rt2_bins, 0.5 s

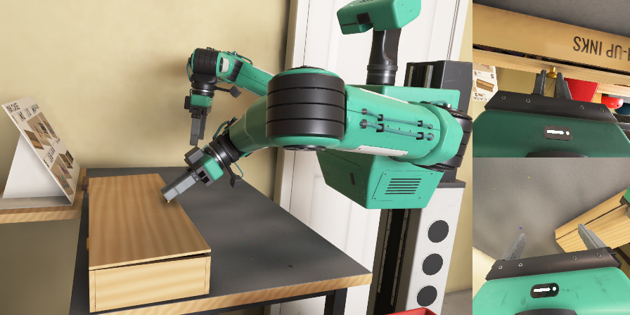R 512 -145 192, 8 -2 -100, 26 97 1, 108. L 598 82 104, 79 12 -60, -15 99 0, 22. Base. Camera 632 881 351, -22 -96 -20, -98 21 6

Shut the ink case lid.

0 128 128 128 128 128 128 4 128 128 124 129 126 128 212 128 128 128
